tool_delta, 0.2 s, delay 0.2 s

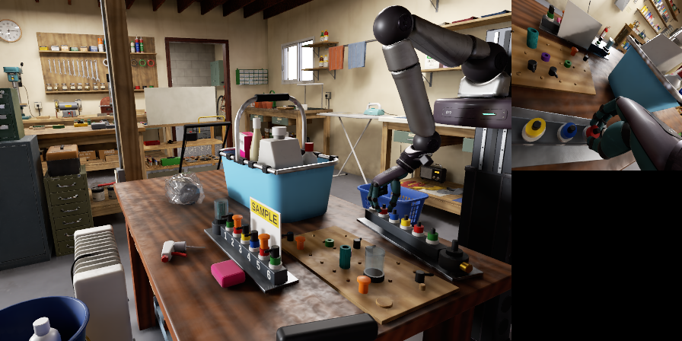R 391 366 1023, 0 100 0, -99 0 16, 16, tips 15 30 125, 24 62 125, 6 62 126, -10 42 56, -21 42 51. Base. Camera 435, -1 22 97, 100 3 0

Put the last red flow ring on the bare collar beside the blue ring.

R500500497500500500511t500493500i500507500m500507500r500500501l501500500 B500500500
